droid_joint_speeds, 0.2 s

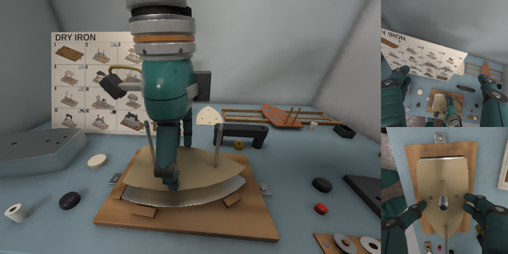R joints 107 36 -96 114 -89 69 -69, 350 -13 70, 1 -3 -100, 98 -22 2, 71, tips 0 -43 145, 12 46 147, -12 45 147. L joints 119 55 -69 93 -87 86 -22, 537 63 402, 48 -16 -86, -4 -99 16, 126, tips 0 75 145, 12 -74 147, -12 -74 147. Torso joints 472. Base. Head -8 32. Camera 197 -12 225, 84 -12 -53, -14 -99 0

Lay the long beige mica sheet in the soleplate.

[-0.03, -0.02, -0.02, -0.01, -0.04, -0.02, 0.01, 0.55, 0.000, 0.000, 0.000, 0.000, 0.000, 0.000, 0.000, 0.000, 0.000, 0.00, 0.00, 0.00, 0.00, 0.00, 0.00, 0.00, 0.00, 0.000, 0.000, 0.000, 0.000, 0.000, 0.000, 0.000, 0.000, 0.000, 0.000, 0.000, 0.000, 0.00, 0.00, 0.00]
